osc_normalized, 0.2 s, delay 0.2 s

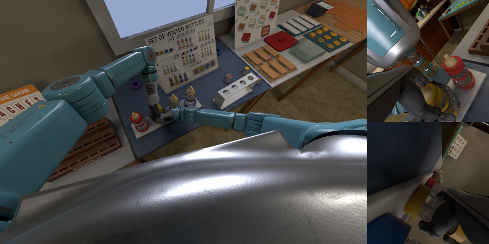R 465 54 62, 85 45 -27, -47 88 0, 14, tips 15 28 122, 21 63 123, 5 52 124. L 433 37 128, 0 0 -100, 100 0 0, 61, tips 15 -9 124, 21 -85 126, 4 -85 125. Base. Camera 95 -15 647, 41 -10 -91, -25 -97 0

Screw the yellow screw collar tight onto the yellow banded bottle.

[0.000, 0.000, 0.000, 0.000, 0.000, 0.000, 1.00, 0.000, 0.000, 0.000, 0.000, 0.000, 0.000, 0.000, 0.000, 0.000, 0.000, -0.006, -0.002, 0.000, -0.001, 0.627, -0.27, 0.000, 0.000, 0.000, 0.000, 0.000, 0.000, 0.000, 0.000, 0.000, 0.000, 0.000, 0.000]
